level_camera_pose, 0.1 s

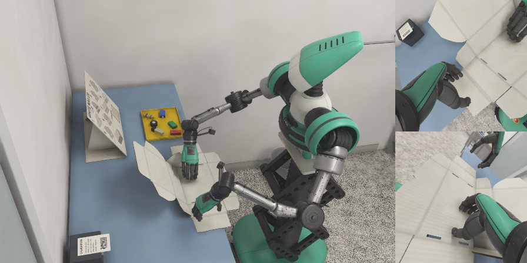R 21 1283 1324, -1 100 -1, 8 -1 -100, 53, tips 15 12 124, 21 80 125, 4 81 125, -13 81 122, -27 83 109. L 88 1230 1053, 27 95 18, 96 -27 -1, 60, tips 15 -9 124, 21 -84 125, 4 -84 125, -13 -85 122, -28 -87 109. Base. Camera 2150, 2 62 79, 100 -3 0
R505821581499600499508499400053t500500500i500500500m500500500r500500500l500500500 L522807513527595518596473499060t500500500i500500500m500500500r500500500l500500500 B500500500

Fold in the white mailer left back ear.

R505823582499600499508499400051t500503501 L522808513527595518596473499060i500501500r500501500
